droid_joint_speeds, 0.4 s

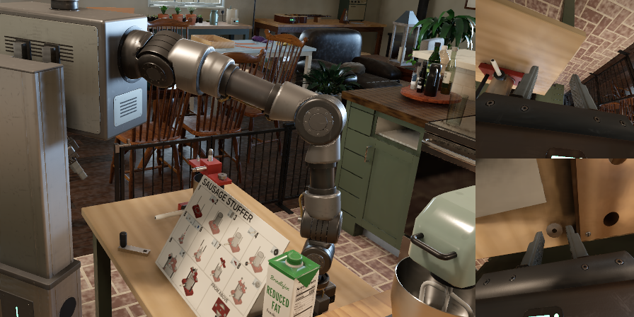R joints 28 81 -126 81 7 1 -140, 66 -669 38, 0 0 -100, 82 -57 0, 39. L joints 44 47 -127 138 49 -70 38, 297 186 175, 43 -25 -87, 50 87 0, 56. Torso joints 929. Base. Camera -950 -851 852, 87 34 -36, 38 -92 7

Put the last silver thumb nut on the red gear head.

[-0.10, -0.13, 0.00, -0.15, 0.08, 0.02, 0.08, 0.65, -0.01, 0.00, 0.00, 0.00, 0.00, 0.00, -0.01, 0.50, 0.000, 0.000, 0.000, 0.000]
